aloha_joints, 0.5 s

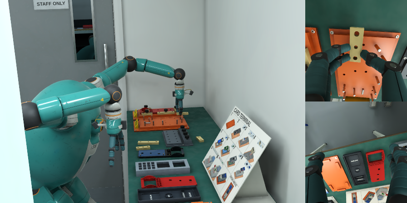R joints 121 120 -79 134 114 -93 -49, 326 -368 171, 0 1 -100, 0 100 1, 126, tips 0 -75 146, 12 74 147, -12 74 147. L joints 126 94 -115 77 -71 75 -76, 520 535 72, 0 4 -100, 19 -98 -4, 17, tips 0 16 143, 12 -18 146, -12 -18 146. Torso joints 384. Base. Camera 640 -1674 720, -12 96 -25, 99 12 -4
[2.199, 1.633, -2.014, 1.344, -1.233, 1.302, -1.318, 0.13, 0.000, 0.016, 0.143, 0.012, -0.018, 0.146, -0.012, -0.018, 0.146, 2.117, 2.096, -1.373, 2.332, 1.984, -1.620, -0.851, 1.00, 0.000, -0.075, 0.146, 0.012, 0.074, 0.147, -0.012, 0.074, 0.147, 0.384, 0.000, 0.000, 0.000]

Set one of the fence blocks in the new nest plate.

[2.273, 1.587, -2.067, 1.445, -1.237, 1.279, -1.179, 0.02, 0.000, -0.015, 0.125, 0.012, 0.011, 0.133, -0.012, 0.011, 0.132, 2.119, 2.097, -1.370, 2.332, 1.986, -1.623, -0.850, 1.00, 0.000, -0.075, 0.146, 0.012, 0.074, 0.147, -0.012, 0.074, 0.147, 0.384, 0.000, 0.000, 0.000]
